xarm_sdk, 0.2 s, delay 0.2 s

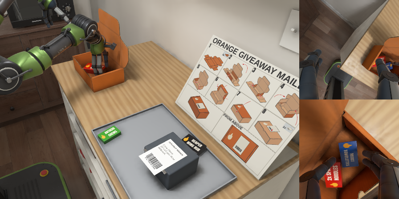R 549 -3 60, 8 -6 -100, -67 -74 0, 64, tips 0 -41 145, 12 40 147, -12 40 147. L 464 307 182, 30 -1 -95, 51 -85 17, 126, tips 0 76 146, 12 -74 147, -12 -74 147. Base. Camera 235 -916 624, 41 67 -62, 85 -52 1
right.set_servo_cartesian([548.8, -3.5, 59.8, -179.8, -5.6, -42.3])
right.set_gripper_position(431)
right.move_thumb(0.0, -41.2, 145.3)
right.move_index(11.5, 39.8, 146.8)
right.move_middle(-11.5, 39.8, 146.8)
left.set_servo_cartesian([463.6, 307.2, 181.5, 170.1, -14.6, 33.4])
left.set_gripper_position(850)
left.move_thumb(0.0, 75.7, 145.6)
left.move_index(11.5, -74.3, 146.7)
left.move_middle(-11.5, -73.7, 146.5)
base.move(0.0, 0.0, 0.0)

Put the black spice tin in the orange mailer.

right.set_servo_cartesian([519.1, -60.8, 120.1, -180.0, -5.7, -37.9])
right.set_gripper_position(746)
right.move_thumb(0.0, -64.3, 145.3)
right.move_index(11.5, 63.1, 146.9)
right.move_middle(-11.5, 63.9, 146.9)
left.set_gripper_position(848)
left.move_thumb(0.0, 75.6, 145.6)
left.move_index(11.5, -74.2, 146.8)
left.move_middle(-11.5, -74.0, 146.4)
